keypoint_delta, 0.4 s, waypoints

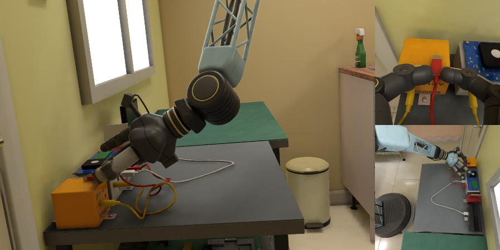R -202 237 776, -88 48 8, 8 -1 100, 8, tips 0 -18 158, 30 107 171, 0 14 160, -30 126 155. Camera 1126, -2 20 98, 100 10 0

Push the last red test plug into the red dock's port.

R500505500501500508499500492t500506497i500506495m500489494r500499501
